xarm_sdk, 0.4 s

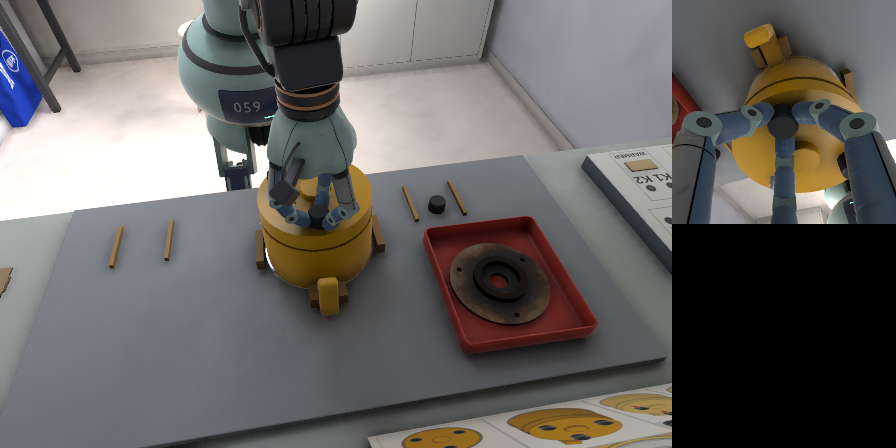R 524 80 142, 1 0 -100, -79 -61 -1, 19, tips 0 -18 146, 15 8 146, -15 10 146. Base. Camera 881 53 518, -66 9 -74, 16 99 -2
arm.set_servo_cartesian([524.2, 79.6, 142.4, -179.6, -0.3, -52.6])
arm.set_gripper_position(116)
arm.move_thumb(0.0, -18.4, 145.7)
arm.move_index(15.1, 7.6, 146.0)
arm.move_middle(-15.0, 9.5, 145.9)
base.move(0.0, 0.0, 0.0)

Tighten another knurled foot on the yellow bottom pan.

arm.set_servo_cartesian([523.2, 80.4, 143.4, -179.7, 0.1, -67.4])
arm.set_gripper_position(29)
arm.move_thumb(0.0, -10.8, 142.4)
arm.move_index(0.2, 3.6, 139.0)
arm.move_middle(-2.4, 0.8, 139.0)
base.move(-0.1, 0.2, 0.0)
